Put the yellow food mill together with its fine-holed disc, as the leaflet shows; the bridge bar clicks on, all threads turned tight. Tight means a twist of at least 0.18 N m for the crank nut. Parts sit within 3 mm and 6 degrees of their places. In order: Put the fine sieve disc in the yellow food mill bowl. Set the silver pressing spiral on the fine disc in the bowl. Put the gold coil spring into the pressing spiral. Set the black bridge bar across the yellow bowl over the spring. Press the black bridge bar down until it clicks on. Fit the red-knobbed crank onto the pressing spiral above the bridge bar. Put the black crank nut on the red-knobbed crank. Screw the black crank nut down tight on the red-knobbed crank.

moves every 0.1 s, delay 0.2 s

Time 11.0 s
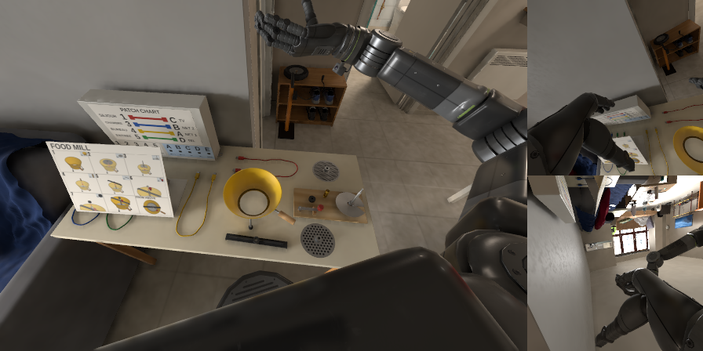C554 R509530381441448561420527446096t515488623i521606624m504606625r487607622l472604602e610556307 L450512349500600500528500404096t515512623i521394624m504394625r487393622l472396602e409513286 E484554

R557603555431530520500
R563607543438532517500
R564605527444532515500
R561601510448532513500
R556594496453530512500
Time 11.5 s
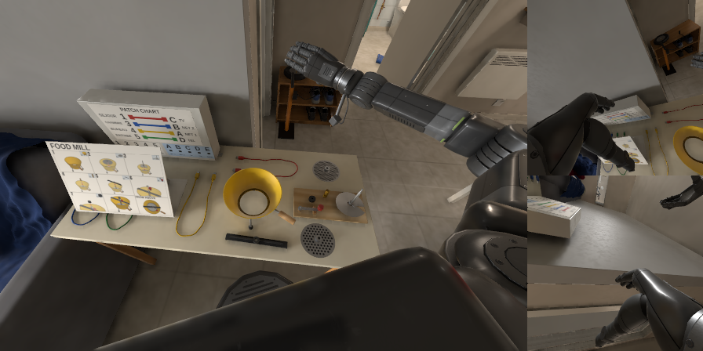C554 R533576410481535592412452499096t515488623i521606624m504606625r487607622l472604602e611563305 L450512349500600500528500404096t515512623i521394624m504394625r487393622l472396602e410512285 E484554

R550586485457529511500
R544577478462527510500
R538566473466525508500
R532555471470522507500
R526545472475519506500
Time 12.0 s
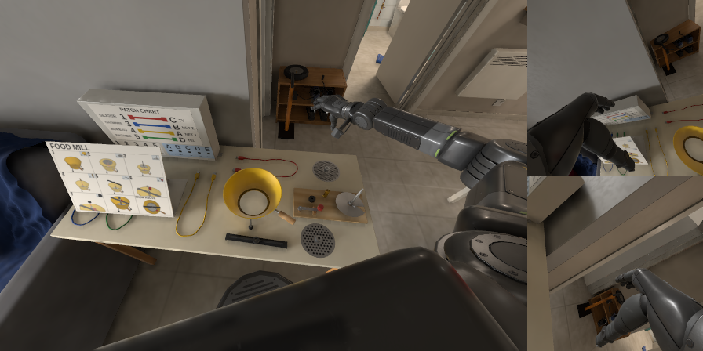C555 R560623407502589545440465572096t515488623i521606624m504606625r487607622l472604602e611569303 L450512349500600500528500404096t515512623i521394624m504394625r487393622l472396602e409513285 E484554

R520535475480516504500
R515525479484513503500
R510517484488509502500
R506509490493505501500
hold
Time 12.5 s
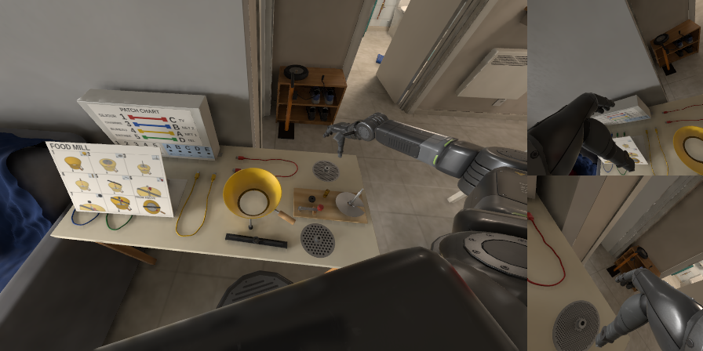C555 R572645394501600506468495595096t515488623i521606624m504606625r487607622l472604602e611572301 L450512349500600500528500404096t515512623i521394624m504394625r487393622l472396602e409513285 E484554

hold
R499498498
hold
hold
hold
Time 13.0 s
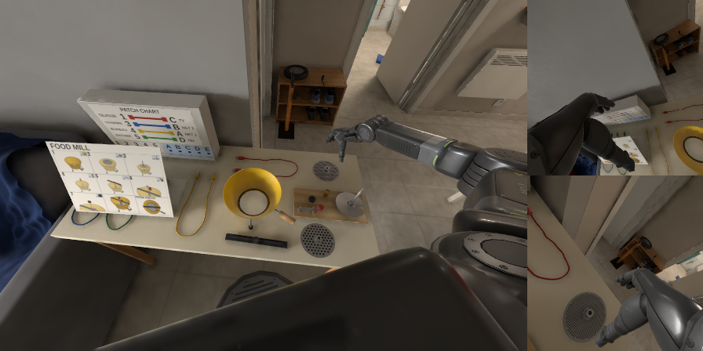C555 R574648392500600500472500596096t515488623i521606624m504606625r487607622l472604602e611572301 L450512349500600500528500404096t515512623i521394624m504394625r487393622l472396602e409513285 E484554

Ri501500500r500492501l500498501
Ri502500500m501500500r500462496l502480507
Rm502500500r502437471l505448498
Ri502500500m502500500r502445450l507437471
Rr502472451l505457452
Rr501494472
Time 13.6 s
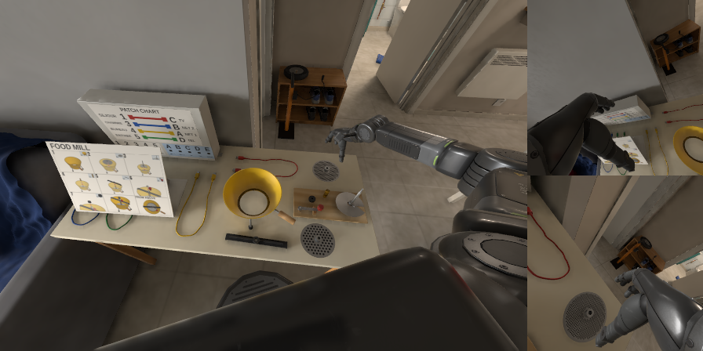C555 R574648391500600500472500596096t515488623i523605624m505606625r487568617l474582609e611572301 L450512349500600500528500404096t515512623i521394624m504394625r487393622l472396602e409513285 E484554

hold
Rr500501497
R499504499t500505501i500491501m500494500r500501498l501500498 L496504495
R499513499t500511501i500486501m500489500 L491512490e483504493
R499525498t500511501i500486500m500488500 L484524483e468506485
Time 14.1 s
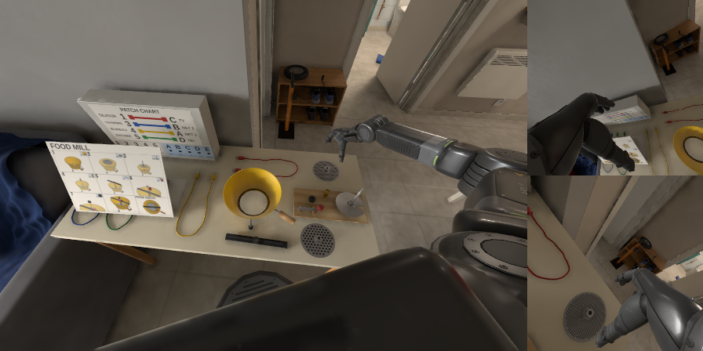C554 R574648391500600500472500596096t515488623i524605624m506606625r490540568l478539561e611572301 L450512349500600500528500404096t515512623i521394624m504394625r487393622l472396602e409513285 E484554

R499534498t500513500i500489500m500488500 L478534478e458506475
R499539498501501500500t500512500i500488500m500488500 L474542474e454506468
R499540498t500513500i500494500m500488500 L473546473e456509466
R499534498t500506500i500495500m500490500 L474547472
R500528499t500505500i500497500m500495500 L476548473
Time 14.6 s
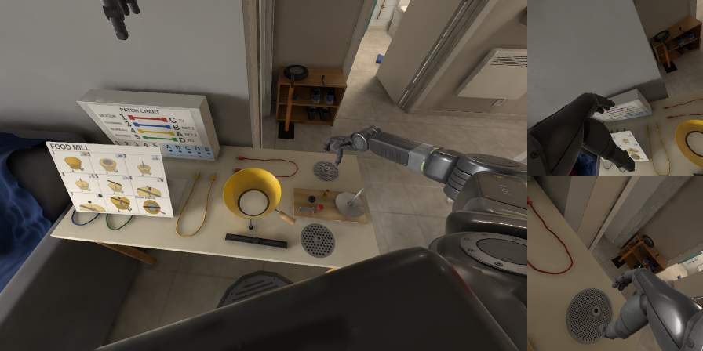C555 R574660391500600500472500596068t515504624i524586625m506590625r490540566l479539560e607578303 L443524342499600501528501404096t515512623i521394624m504394625r487393622l472396602e394515277 E484554

R500518499t500501500i500499500m501500500 L476549474
Rt500513499i499493500m500495499r500500498l500501498 L475549475
Rt500501500i500499500m500498500r500499500l500500499 L475550475
Rt500510499i500494499m500494499r500500499l500500499 L476551474e474528467
Rt500496500i500502500m500501500r500500501l500500501 L477551475
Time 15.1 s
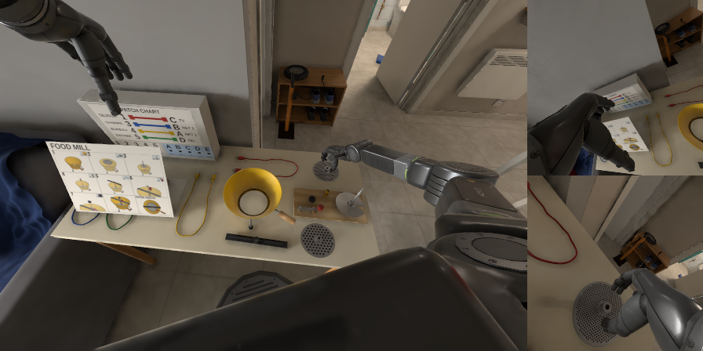C554 R574673391500600500473500596052t515514624i524580625m506581625r490540566l479539560e602584304 L432547330500600501528501404096t515512623i521394624m504394625r487393622l472396602e377527263 E484554

Ri500502500 L477551476
L478552478
L479553479
L480553479
L481553479
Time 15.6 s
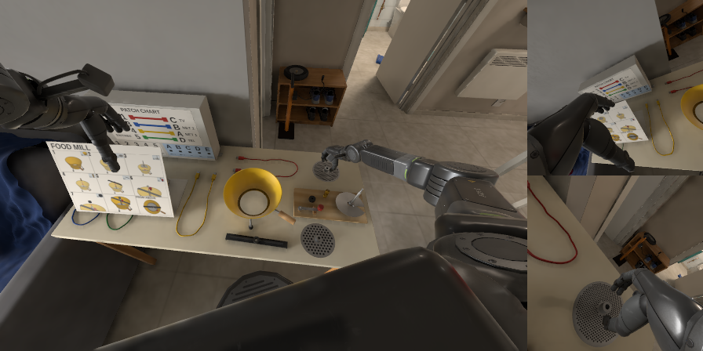C554 R574672391500600500473500596049t515515624i523579625m506579625r490540566l478539560e602584304 L421572319500600500528500404096t515512623i521394624m504394625r487393622l472396602e367541247 E484554

L482552481
L485551483
R500499500 L488546487
L493536492
L497523496
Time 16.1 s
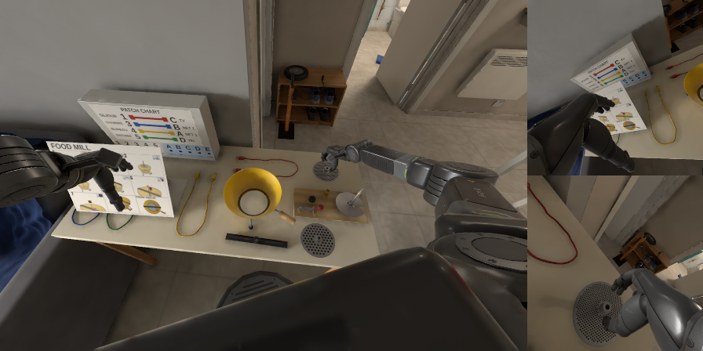C554 R574672391500600500473500596049t515515624i523579625m506579625r490540566l478539560e602584305 L413597311500600500528500404096t515512623i521394624m504394625r487393622l472396602e363552231 E484554

L499511498
hold
hold
hold
hold
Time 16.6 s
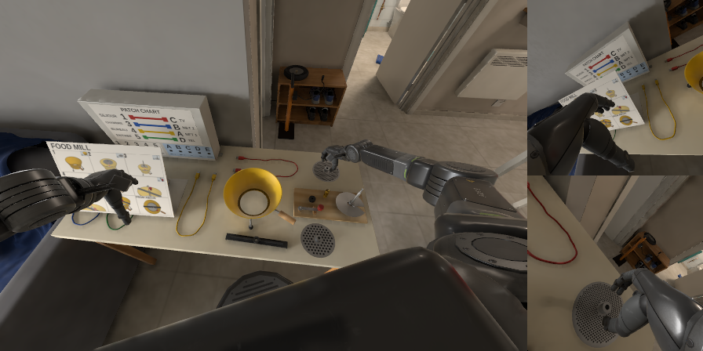C554 R574672392500600500473500596049t515515624i523579625m506579625r490540566l478539560e602584305 L411608308500600500528500404096t515512623i521394624m504394625r487393622l472396602e362555227 E484554

hold
R500498499 L500498500
hold
R500498499
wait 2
R502507498t500505500i500495500m500496500
R503515498500499500500
R503520498t500505500i500495500m500496500
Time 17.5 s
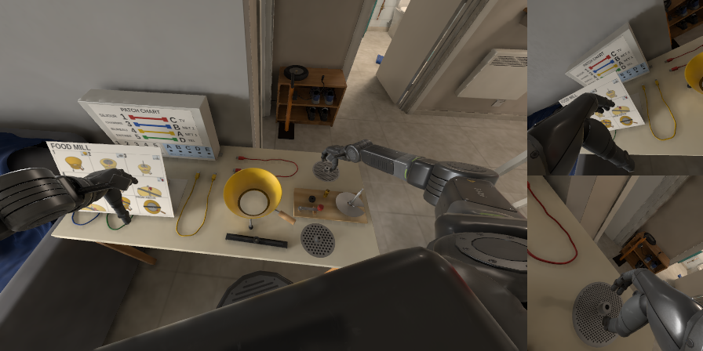C554 R574672391500600500473500596049t515515624i523579625m506579625r490540566l478539560e602584305 L411608309500600500528500404096t515512623i521394624m504394625r487393622l472396602e362555227 E484554

R501518499t500504500i500495500m500496500
R500512499t500503500i500495500m500496500
Rt500503500i500495500m500496500
R500499500t500503500i500495500m500496500
Rt500503500i500495500m500496500
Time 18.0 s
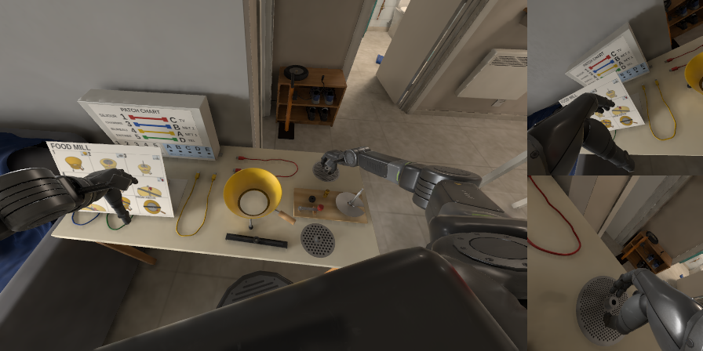C554 R575680391500600500472500596036t515521624i523572625m506573625r490540566l478539560e598589305 L411608309500600500528500404096t515512623i521394624m504394625r487393622l472396602e362555227 E484554

Rt500503500i500495500m500496500
Rt500503500i500495500m500496500
Rt500504500i500495500m500496500
Ri500495500m500496500
Rt499504500i500495500m500496500
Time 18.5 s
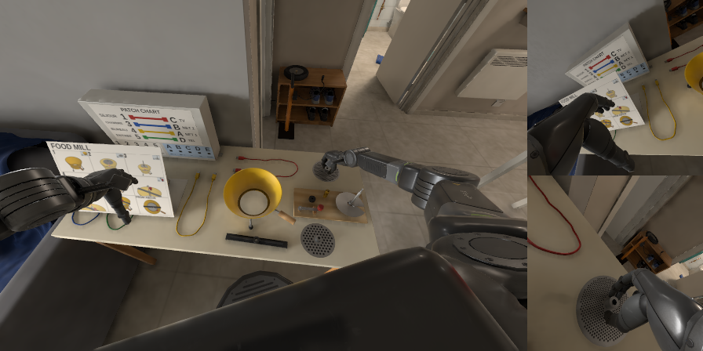C554 R575680391500600500472500596026t515525624i523564625m506567625r490540566l478539560e598589305 L411608309500600500528500404096t515512623i521394624m504394625r487393622l472396602e362555227 E484554

Rt499504500i500495500m500496500
Rt500501500i500500499m500496500
Rt500499500i500500499m500496500
Rm500496501
Rt500502500m500501500
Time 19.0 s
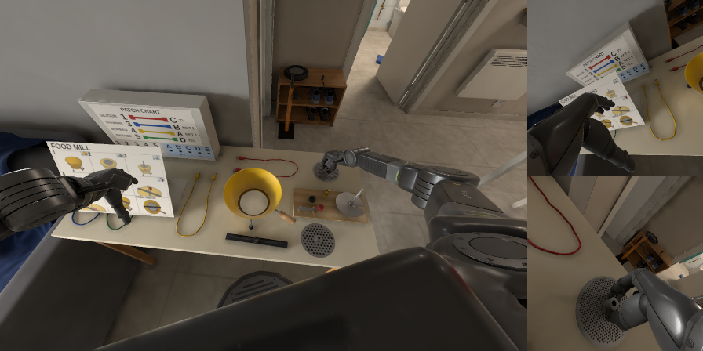C554 R575680391500600500472500596017t515528624i524560626m506561625r490540566l478539560e598589305 L411608309500600500528500404096t515512623i521394624m504394625r487393622l472396602e362555227 E484554

Rt501507499i499498500m500500499r500500499l501500499
Rr500500497l501500497
Rt500505499m500498499
R498490499i500497499r500500497
R496478497r500501498l500501498
R488464494500499500500r500501498
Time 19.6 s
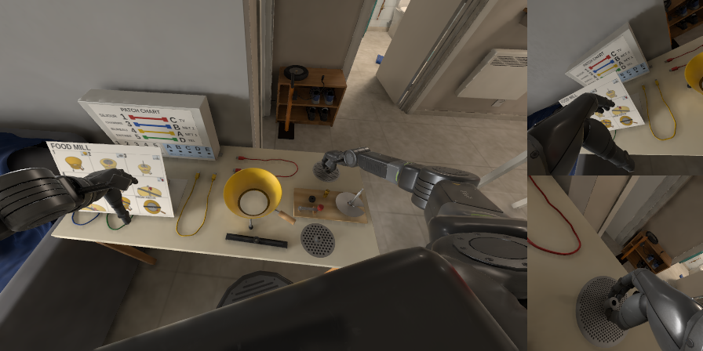C554 R575680391500600500472500596016t515529624i523560626m506560625r490540564l479539557e598589305 L411608309500600500528500404096t515512623i521394624m504394625r487393622l472396602e362555227 E484554

R480456488500498500500
R470453483500497500500t500505499r500501499l500500499
R464454480i499497499r500501499 L499499498
R459458478499497501500t501506498m500497499r500501498l500500499
R456462476
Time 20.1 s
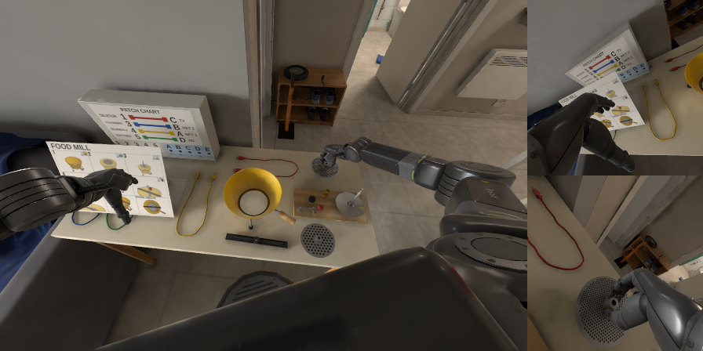C554 R568665387500600500470500595016t515529624i524560625m506560625r490541561l479540555e607581302 L411608309500600500528500404096t515512623i521394624m504394625r487393622l472396602e362555227 E484554

R455467475499497500500l500500499
R452469474500497500500
R451473473500497500500
R450476472
R449480471499497500500e487506511
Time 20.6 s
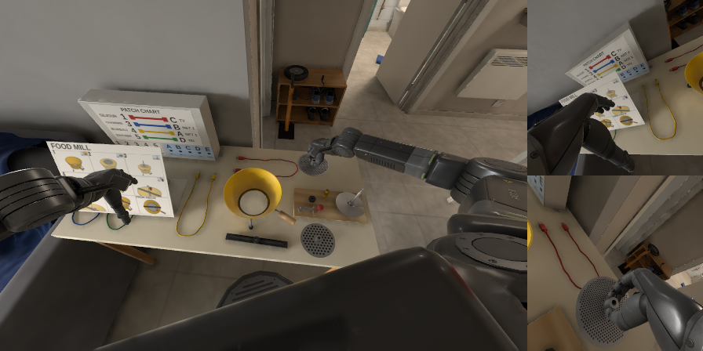C554 R548648376500600500466500594015t515529624i523560625m506559625r490542559l478540554e610577300 L411608308500600500528500404096t515512623i521394624m504394625r487393622l472396602e362555227 E484554

R448483471e483508514
R447488471500497500500
R446491471500497500500
R447497470500497500500
R447501470500497500500
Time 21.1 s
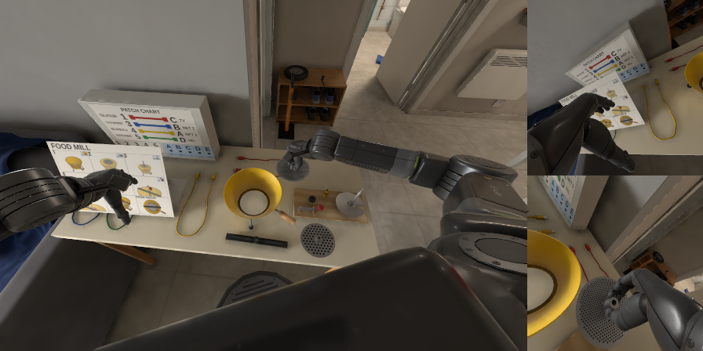C554 R524639363500600500463500593015t515529624i523560625m506559625r490542559l478540554e604580305 L411608308500600500528500404096t515512623i521394624m504394625r487393622l472396602e362555227 E484554

R449510471
R449516472500497500500e461524509
R456526475e464523505
R463532479500497500500
R475534485
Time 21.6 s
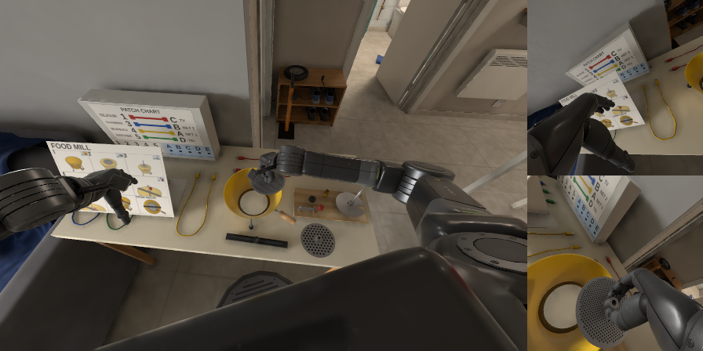C554 R499642349500600500459500591015t515529624i523560625m506559625r490542559l478540554e588592311 L411608308500600500528500404096t515512623i521394624m504394625r487393622l472396602e363555227 E484554

R485529491
R495519496500499501500
hold
Rt500505499i500496499m500498500r500500499
R501499500
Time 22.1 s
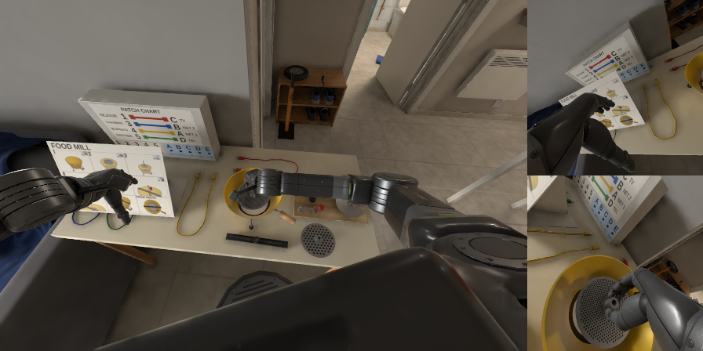C554 R488656343500600500456500590015t515529624i523560625m506559625r490542559l478540554e578600309 L411608308500600500528500404096t515512623i521394624m504394625r487393622l472396602e363555227 E484554

hold
hold
hold
hold
R502499500
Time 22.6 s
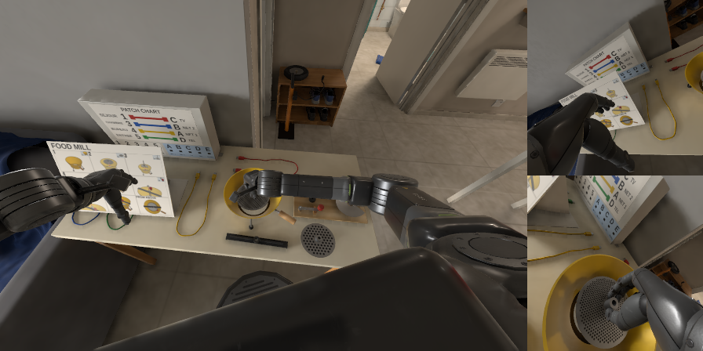C554 R488656343500600500455500589015t515529624i524559625m506559626r490542559l478540554e578600309 L411608308500600500528500404096t515512623i521394624m504394625r487393622l472396602e363555227 E484554

hold
hold
hold
R501502500502501499500
R501506500504500499500
R501512500504500499500
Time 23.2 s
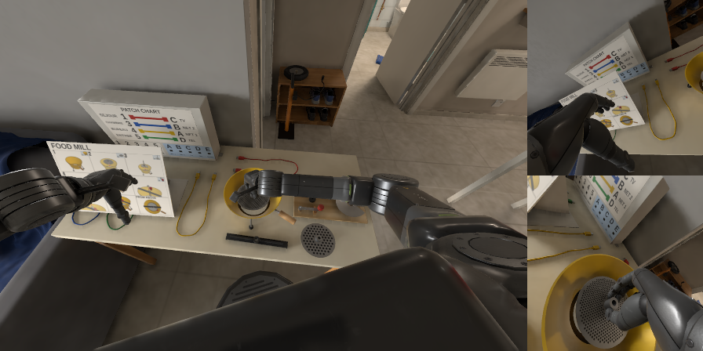C554 R488656343500600500455500589015t515529624i524559625m506559626r490542559l478540554e578600309 L411608308500600500528500404096t515512623i521394624m504394625r487393622l472396602e363555227 E484554

R502515500503500500500
R501519500
R501522500
R500522500
R501519499e497505497
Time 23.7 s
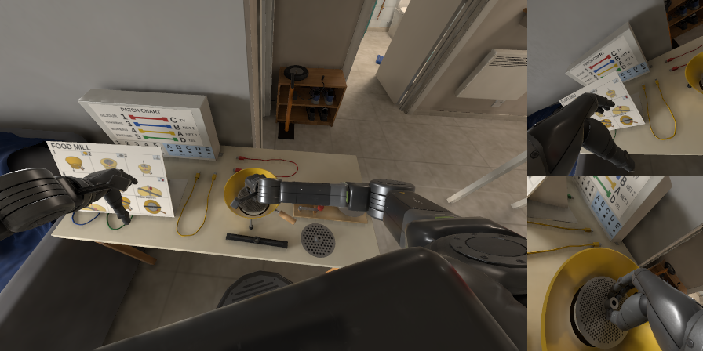C554 R488663343501600504456496590015t515529624i524559625m506559626r490542559l478540554e577603307 L411608308500600500528500404096t515512623i521394624m504394625r487393622l472396602e363555227 E484554

R501515499e497503498
R501510500
R501505500
hold
hold
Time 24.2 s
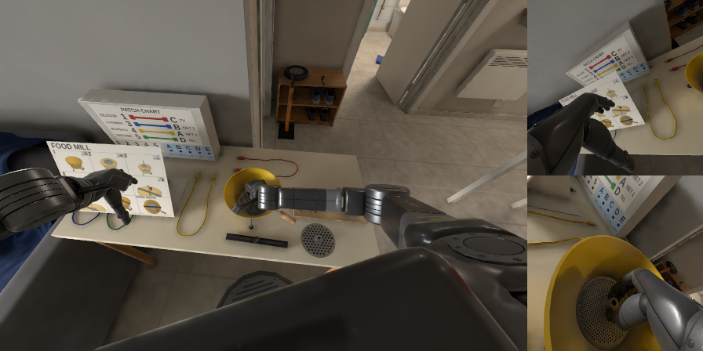C554 R488671343501600505456496590015t515529624i524559625m506559626r490542559l478540554e575606305 L411608308500600500528500404096t515512623i521394624m504394625r487393622l472396602e363555227 E484554

hold
R501500500500501500500t500503500i499498500m500499500
R501499500500502500500t500501500i500499500m500499500
R501499500500503500500t500499500i500501500m500501500
R501497500500504500500t500498500i500502500m500502500
R503488500501505500500t500498500i500503500m500503500
R506478499501507501500t500497500i500503500m500503500
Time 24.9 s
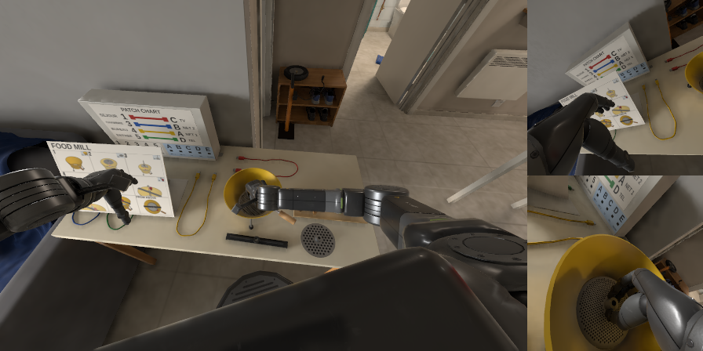C554 R488671344501600505458496591017t515528624i524560626m506560626r490542559l478540554e575606305 L411608308500600500528500404096t515512623i521394624m504394625r487393622l472396602e363555227 E484554

R513469499501511502500t500492500i500510500m500511500r500500502l500500502
R520466499501516503500t500492500i500511500m500512500r500499505l500500503
R527465499501519503500t500495500e516494498
R532466499501521503500t500499500r500499504e518493498
R536469499501521503500l500500502
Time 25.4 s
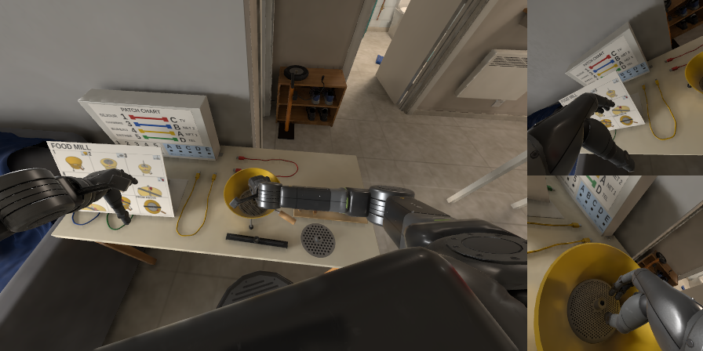C554 R492661343499600506472494596034t515521624i524569626m506570626r490541561l478540555e578606304 L411608308500600500528500404096t515512623i521394624m504394625r487393622l472396602e363555227 E484554

R538472499501521503500m500500499r500500502
R540475499501521502500r500500502
R540477499501521502500l501499502
R541479499501521503500 L501499500
R543481498501521503500l501499501e523490492
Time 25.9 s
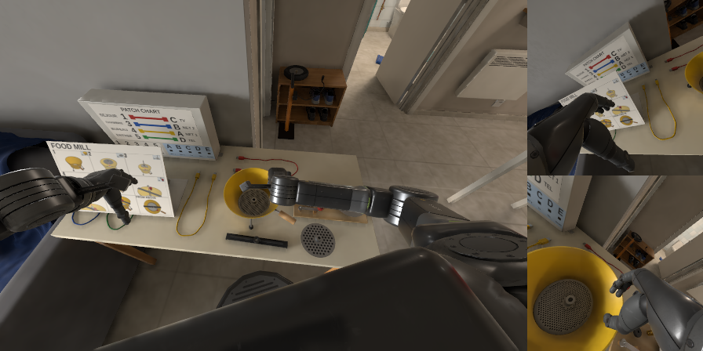C554 R508647343496600508506492599039t515520624i524573626m506574625r490541565l478540558e587603301 L411608308500600500528500404096t515512623i521394624m504394625r487393622l472396602e363555227 E484554

R544482499501521503500
R545484499501521503500
R545486499501521503500
R545488498501521502500
R545489498501521503500
